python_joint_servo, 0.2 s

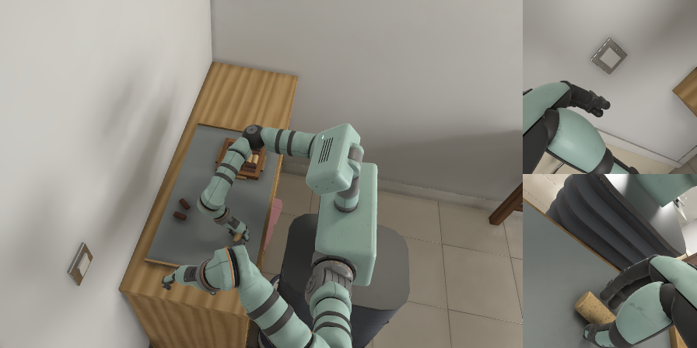R joints 82 34 -78 93 145 -99 -65, 370 -24 29, -1 0 -100, -97 25 0, 29, tips 13 18 105, 18 60 105, 3 60 105. L joints 29 125 18 103 147 -98 59, 404 355 454, 0 0 -100, -100 0 0, 81, tips 13 10 103, 18 -89 104, 3 -90 105. Torso joints 205. Base. Camera 242 696 1367, 6 -60 -80, -98 -18 7
right.servo_j([1.428, 0.591, -1.369, 1.621, 2.531, -1.720, -1.135])
right.gripper.move(0.029)
right.move_thumb(0.013, 0.018, 0.105)
right.move_index(0.018, 0.060, 0.105)
right.move_middle(0.003, 0.060, 0.105)
left.servo_j([0.513, 2.176, 0.321, 1.793, 2.564, -1.712, 1.029])
left.gripper.move(0.081)
left.move_thumb(0.013, 0.010, 0.103)
left.move_index(0.018, -0.089, 0.104)
left.move_middle(0.003, -0.090, 0.105)
torso.move(0.205)
base.move(0.000, 0.000, 0.000)

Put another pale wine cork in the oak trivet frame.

right.servo_j([1.422, 0.587, -1.370, 1.618, 2.521, -1.716, -1.138])
right.gripper.move(0.020)
right.move_thumb(0.013, 0.024, 0.105)
right.move_index(0.018, 0.055, 0.105)
right.move_middle(0.003, 0.055, 0.105)
left.servo_j([0.514, 2.175, 0.320, 1.794, 2.564, -1.713, 1.029])
